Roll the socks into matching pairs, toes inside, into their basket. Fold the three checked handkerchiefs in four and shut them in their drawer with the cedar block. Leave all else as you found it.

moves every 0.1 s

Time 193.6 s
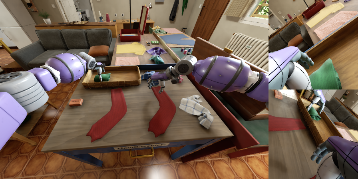C545 R533598347500600500423500564053t515513624i521580625m504581625r487580622e604544281 L438603391499599510509510401088t515505624i521401626m504402625r487401622e424544290 E495545

L500484499
L502484498
L512485490499504500500
L524486481499507500500
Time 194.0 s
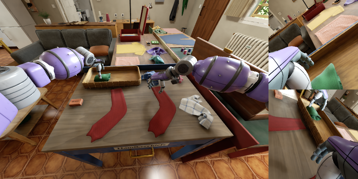C545 R533599347500600500423500564053t515513624i521580625m504581625r487580622e604544281 L440596389499599510506510401088t515505624i521401626m504402625r487401622e420540289 E495545

L528486477498508500500
L529485476498509500500
L529486476498509500500
L530486476497509499500e492489496
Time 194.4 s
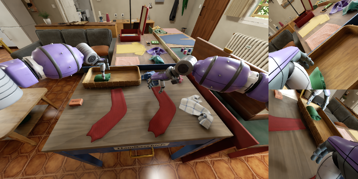C545 R533599348500600500423500564053t515513624i521580625m504581625r487580622e604544281 L452590379500600508494508401088t515505624i521401626m504402625r487401622e413537285 E495545

L530486476497509499500
L527486478498508500500
L517492486498505500500
hold
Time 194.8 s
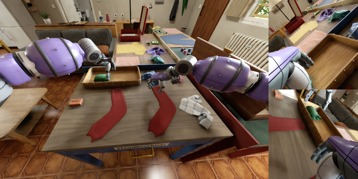C545 R533599348500600500423500564053t515513624i521580625m504581625r487580622e604544281 L463585370501600506483506402088t515505624i521401626m504402625r487401622e411533284 E495545

L501500500
hold
R501500500500501500500 L502500498500501500500t500497500i500502500m500503500r500502500
R504499503500505500500 L513502487500503500500t500491500i500508500m500508500r500508500
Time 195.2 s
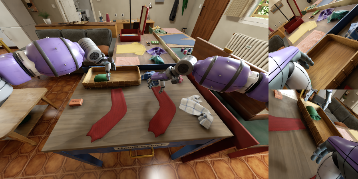C545 R533599348500600500423500564053t515513624i521580625m504581625r487580622e604544281 L464585370501600505483505402088t515505624i521401626m504402625r487401622e411533284 E495545

R507499507500509500500 L526505475499505500500t500488500i500511500m500512500r500512500
R509499508500511500500 L532506469499505500500t500488500i500511500m500512500r500512500e500499500
R510499508500512500500 L531506469499505501500t500489500i500511500m500512500r500512500
R510499508500512500500 L531506469499506501500t500499500i500501500m501500500r500505500
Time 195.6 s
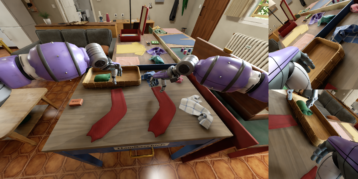C545 R536598351500600500434500576053t515513624i521580625m504581625r487580622e605544280 L476587357501600504475504403060t515491624i521415626m504416625r487415622e411533284 E495545

R509500508500511500500 L532507468498506500500t500495500i500502500m500501500r500505500
R509499508501511500500 L532506468498506500500t500499500i500502500m500503500r500502500
R509499508501512500500 L532506468498506500500t500496500i500504500r500504500e508501505
R509499508500512500500 L531506469498506500500t500496500i500505500m500505500r500502500e510500506
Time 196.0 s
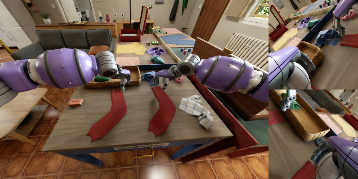C545 R540598354500600500449500586053t515513624i521580625m504581625r487580622e605544280 L490590343500600502467502406053t515488625i521418626m504420626r487420622e414535286 E495545

R509499508500511500500 L531505469499506500500t500499500i500501500m500501500e513501507
R509499508500511500500 L531506469499506501500t500495500i500503500m500502500
R508500508500511500500 L531506468499506500500t500499500m500501500
R505503505500508500500 L528508468499506500500t500497500i500503500m500502500
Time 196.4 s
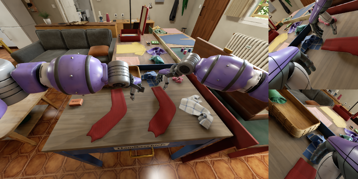C545 R544598358500600500464500593053t515513624i521580625m504581625r487580622e605544280 L504592329500600501458501409047t515484625i521421626m504422626r487421622e420536289 E495545

R501505503500504500500 L524510468500506500500t500501500i500501500m500500499
R499507502500503500500 L523512468500506500500m500499500e513509505
R499507501500503499500 L523512468500506499500m500499500e515508505
R500507501500503500500 L523512467501506499500e517509505
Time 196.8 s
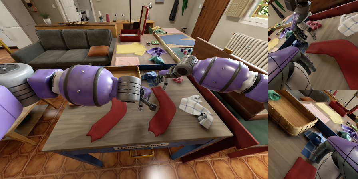C545 R544600359500600500470500595053t515513624i521580625m504581625r487580622e604545281 L514597316501600501450501413047t515484625i521423626m504422625r487421622e426540291 E495545

R499507501501502500500 L523512467501506500500e518511505
R499507501500502500500 L523511467500506500500e521512505
R499507502500503500500 L523511467500506499500e522513504
R499507502500503500500 L522511468501506499500e523513503
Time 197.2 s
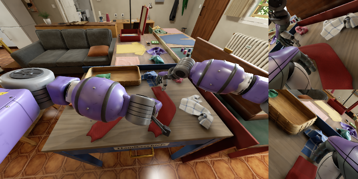C545 R544603359500600500473500596053t515513624i521580625m504581625r487580622e603547282 L523601303501600502444502417047t515485625i521423626m504422625r487421622e435545293 E495545

R499507501500502500500 L521512469501506499500e524513502
R500510501 L514514480
R500514500500501500500 L505514494500501500500
R499515500 L500515500
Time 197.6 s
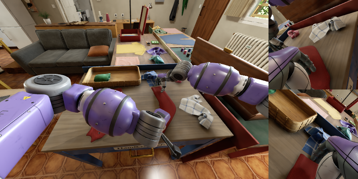C545 R544607360500600500475500597053t515513624i521580625m504581625r487580622e602549282 L530607293502600503439504421047t515485625i521423626m504422625r487421622e441550293 E495545

R500514500 L500514500
R500511500 L500511500
R500506500 L500507500
R500504500e500499500 L499505500
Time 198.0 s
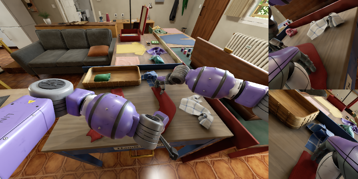C545 R544612360500600500476500597053t515513624i521580625m504581625r487580622e601551282 L530612293502600503439504421047t515485625i521423626m504422625r487421622e441553292 E495545

R500505500e499499501 L500505500
R500505500e499500501 L500505500
R500504500 L500504500
R501502500
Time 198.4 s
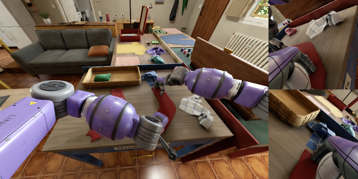C545 R544614360500600500476500597053t515513624i521580625m504581625r487580622e601551282 L530614293502600503439504421047t515485625i521423626m504422625r487421622e441554292 E495545

Lt500499500
hold
Rm501500501 Lt499499500
Rt500503501i500497500m500498501r500497500 Lt499497500i500503500m500503500r500503500
R501502499t500505500i500495500m500495500r500495500 Lt500495500i500506500m500505500r500505500
R501502497t500505500r500495500 L500502501m500505500r500505500
R501502496t500505500i500495500m500495500r500495500 Lt500495500i500506500m500505500r500505500
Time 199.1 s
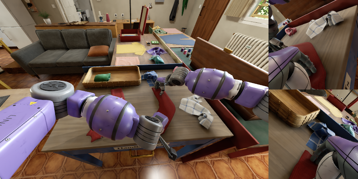C545 R544614359500600500476500597046t515516624i521576625m504577625r487576622e601551282 L530614293502600503439504421042t515483625i521427626m504426625r487426622e441554292 E495545

R501502496t500504500i500495500m500495500r500495500 Lt500495500i500506500m500505500r500505500
R501502496t500504500i500495500r500495500 Lt500494500i500506500m500505500r500506500
R501502496t500504500i500495500m500495500r500495500 Li500507500m500505500r500505500
R501502496t500504500i500494500m500495500r500495500 L500502501t500493500i500507500m500505500r500506500
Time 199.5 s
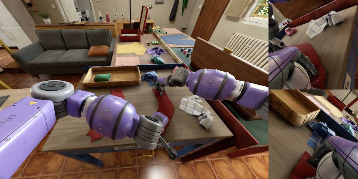C545 R544614358500600500476500597037t515520624i521572626m504573625r488571622e602551281 L530614293502600503439503421035t515482625i521432626m504431625r487431622e441554292 E495545

R501502495t500504500i500494500r500495500 Lt500493500i500507500m500505500r500506500
R501502495t500504500i500494500m500495500r500495500 Lt500493499i500508499m500505500r500506500
R501502496t500504500i500494500m500495500r500495500 Lt500492499i500508499m500505500r500506500
R501502496t500504500i500494500r500495500 Lt500493499i500508499m500505500r500506500
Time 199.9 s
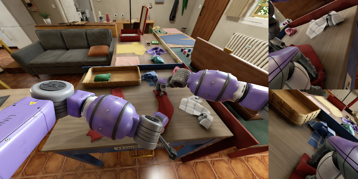C545 R545614356500600500476500597025t515525624i521564626m504566625r488564622e603551280 L530614293502600503439504421020t515475624i521441626m504438625r487439622e441554292 E495545

R501502496t500505500i500494500m500495500r500495500 L500502500t500495500m500505500r500506500
R501502495t500505500i500494500m500495500r500495500 Lt500496500i500506500m500505500r500506500
R501502495t499505500i500494500r500495500 L500502500t500496500i500506500m500505500r500506500
R501502496t499505500i500493500m500495500r500495500 Lt500495500i500507499m500505500r500506500
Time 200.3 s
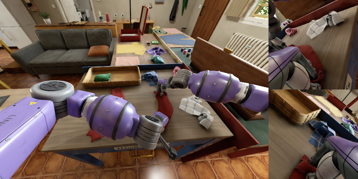C545 R545614355499600500476500597014t516530624i521558626m504561625r487559622e604551279 L530614293502600503439504421010t515469624i521446626m504443625r487445622e441554292 E495545

R501502496t500505500i500493499m500495500r500494500 Lt500495500i500507498m500505500r500506500
R502502495t500505500i500493499m500495500r500494500 Lt500495500m500505500r500505499
R502502496t500506500i500493499m500495500r500494500 Lt500494500m500505500
R501502498t500506500m500495500r500494500 Lt500493500m500505500
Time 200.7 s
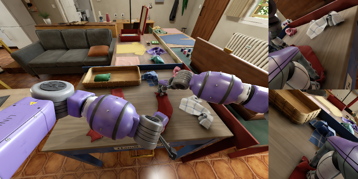C545 R545614353499600500476500597003t516535625i522552626m504555625r487551622e605550278 L530614293502600503439504421002t515466625i521450625m504449626r487453621e441554292 E495545

Rt499507499m500495500 L500502500t500492499m500505499
Rt499503499i499497499m500495500 Lt501492498i500504499m500502499
Rm500494499 Lt501484495i499509497m500505498
Rt500512497i499493498m500498499 Lt502478492i498513495m501506497
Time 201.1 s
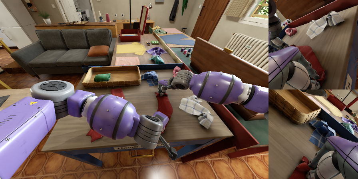C545 R545614353499600500476500597001t515535626i521550626m504551626r487547622e605550278 L530614293502600503439504421000t515465626i522450626m504451626r487453621e442554292 E495545

Rt501519494i499490496m501497497 Lt502477492
Rt502524492i499487495m501497497
hold
Rm500496498 Li500513495m500506497
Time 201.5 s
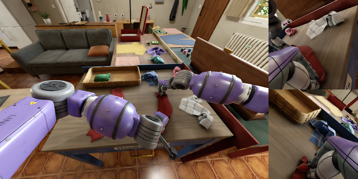C545 R545614353500600500476500597000t516537625i525549625m504550625r487547622e605550278 L530614293502600503439504421000t514464625i520450625m504451626r487453621e442554292 E495545

hold
R500497500 L500497500499500501500
R500491500 L500491501498500501500
R499487500 L501486501498500501500
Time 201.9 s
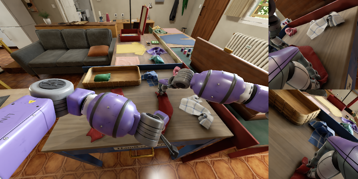C545 R545611352500600500476500597000t515538625i525549625m504550625r487547622e606550278 L530611294501600502439502421000t515464625i524451625m504451626r487453621e442553292 E495545

R498484500 L500484501498500501500m501507497e502485504
R495482500 L496482502
R490479500 L492479503
R486478499 L489478503
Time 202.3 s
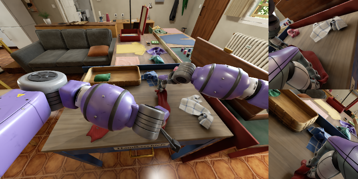C545 R542603352500600500476500597000t515538625i525549625m504550625r487547622e605547279 L528603294501600500439501421000t515464626i524452625m504451626r487453621e440547294 E495545

R486479499 L488478502500500501500
R486478499e495490508 L488479502
R486478499 L488478503
R486478499 L488478502e486481499
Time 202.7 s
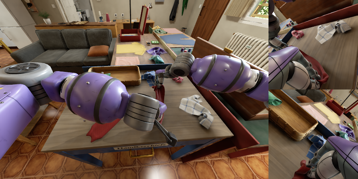C545 R536593352500600500476500597000t515538625i525549625m504550625r487547622e603544282 L523593295500600500439500421000t515464626i524452625m504451626r487453621e434541294 E495545

R486479499 L488479502
R480485499 L482485501
R472494499 L473494501
R466498499 L467498501
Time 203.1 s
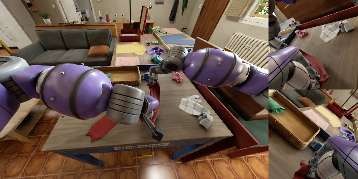C545 R526588351500600500476500597000t515538625i525549625m504550625r487547622e598542287 L513588296500600500439500421000t515464626i524452625m504451626r487453621e425536291 E495545

R466499499 L467499499
R467499498 L468499499e466497482
R468499498 L469499499e467494481
R467499499 L468499500e466495478
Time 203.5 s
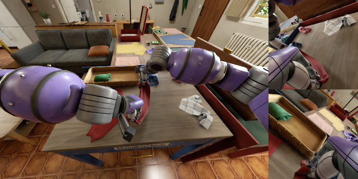C545 R512588351500600500476500597000t515538625i525549625m504550625r487547622e588544294 L499588295500600500439500421000t515464626i524452625m504451626r487453621e410534284 E495545

R467499499 L468500499e468497476
R466498499e473498513 L468499500e468496473
R467500498e472497512 L468499500
R473501498 L473502500499500500500
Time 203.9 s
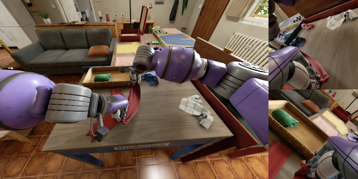C545 R498588350500600500476500597000t515538625i525549625m504550625r487547622e576543299 L486587295500600500439500421000t515464626i524452625m504451626r487453621e396533272 E495545

R480505498 L481506501
R485507499 L490505501
R486507499
R490505499
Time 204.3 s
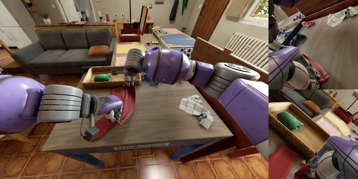C545 R491590349500600500476500597000t515538625i525549625m504550625r487547622e569545301 L482589296500600500439500421000t515464626i524452625m504452626r487453621e392534266 E495545

hold
hold
hold
hold
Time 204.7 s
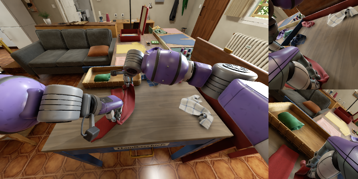C545 R490590349500600500476500597000t515538625i525549625m504550625r487547622e569545301 L482589296500600500439500421000t515464626i524452625m504452626r487453621e392534267 E495545

hold
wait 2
R500500502 L500500502 B499500500
R500500505 L500500504 B496500500
R499499507 L499500507 B493500500
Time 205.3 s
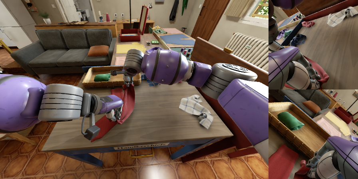C545 R490591350500600500476500597000t515538625i525549625m504550625r487547622e568545301 L482589296500600499439499421000t515464626i524452625m504452626r487453621e392534266 E495545

R499499509 L499500509 B490500500
R498499511 L499500511 B487500500
R498500513 L499499513 B486500500
R499500513 L498499513 B486500501
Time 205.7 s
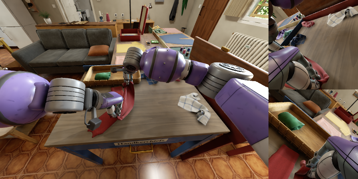C545 R490590354500600500476500597000t515538625i525549625m504550625r487547622e566545301 L481589301500600499439499421000t515464626i524452625m504452626r487453621e392533267 E495545

R499500513 L498500513 B487500501
R499499511501500500500 L499500511 B489499500
R499500510 L499500509 B491499500
R500501507 L500500507 B493500500
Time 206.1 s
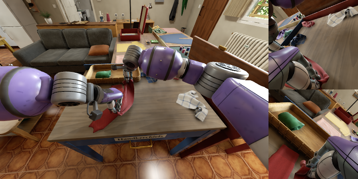C545 R489590360500600500476500597000t515538625i525549625m504550625r487547622e563545302 L481589306500600499439499421000t515464626i524452625m504452626r487453621e393533268 E495545

L500500504 B496500500
R499500501
hold
hold
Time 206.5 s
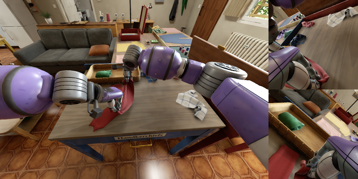C545 R489590361500600500476500597000t515538625i525549625m504550625r487547622e563545302 L481589307500600500439500421000t515464626i524452625m504452626r487453621e393533268 E495545

hold
hold
hold
hold
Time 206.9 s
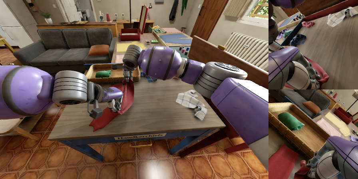C545 R489590361500600500476500597000t515538625i525549625m504550625r487547622e563545302 L481589307500600500439500421000t515464626i524452625m504452626r487453621e393533268 E495545

R497502500 L495502499
R494503499 L489505498
R492503499 L487506498
R493503499 L488506498
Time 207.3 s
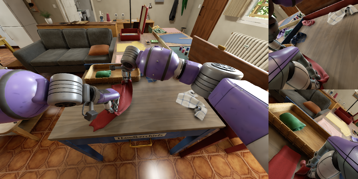C545 R487591361500600500476500597000t515538625i525549625m504550625r487547622e561545303 L477591307500600500439500421000t515464626i524452625m504452626r487453621e390534265 E495545

R494504499 L487506498
R493505499 L487506498
R491506499 L489508498
R489508499 L489509499
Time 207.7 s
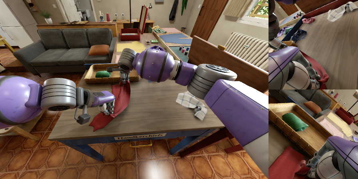C545 R484593360500600500476500597000t515538625i525549625m504550625r487547622e558547303 L472593306500600500439500421000t515464626i524452625m504452626r487453621e387535260 E495545

R489510500 L489510499
R489510499 L489510499
R489510499 L489510499
R489509499 L489510499
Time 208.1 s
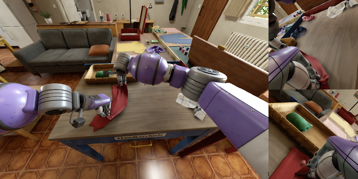C545 R478598360500600500476500597000t515538625i525549625m504550625r487547622e554549303 L467598305500600500438500421000t515464626i524452625m504452626r487453621e384537255 E495545

R490509499 L489510499
R489510499 L489510500
R490512499 L490511500
R491513499 L490512499
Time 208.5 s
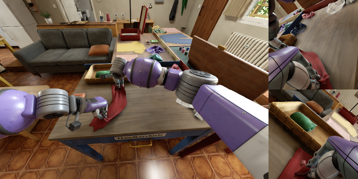C545 R474603359500600500476500597000t515538625i525549625m504550625r487547622e549551302 L462603305500600500439500421000t515464626i524452625m504452626r487453621e383538251 E495545

R492513500 L491513499
R491513500 L492513499
R491513499e490502499 L492513499
R493512499 L492511499501500500500
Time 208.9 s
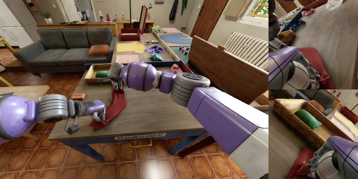C545 R470609359500600500476500597000t515539625i525549625m504550625r487547622e545553302 L458609305500600500439500421000t515464626i524452625m504452626r487453621e381540248 E495545

R495507499 L495507499
hold
hold
hold
R500500502t502516494i495492497m500499499r500503500
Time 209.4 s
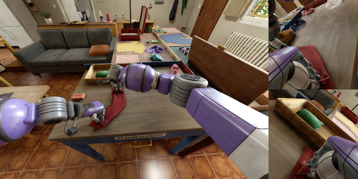C545 R470610359500600500476500597000t515539625i525549625m504550625r487547622e544554301 L457610304500600500439500421000t515464626i524452625m504452626r487453621e381541247 E495545

R499499503t500500498i497504500m500512501r499512501
R499499504t500481500i498523501m500524501r498528501
R499499504t501475500i501530500m500526501r499530500
R499500504t501475500i499528498m500518500r501521499 L500501500
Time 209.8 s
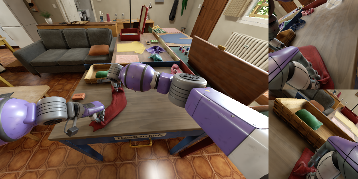C545 R469610361500600500476500597028t515525625i522566627m504571626r486571623e542554301 L457610305500600500439500421000t515464626i524452625m504452626r487453621e381541247 E495545

R499500503t500488499i499515498m500510499r502510499
R499500503i498504499r501503499 L500500500
R499500504
R499500504
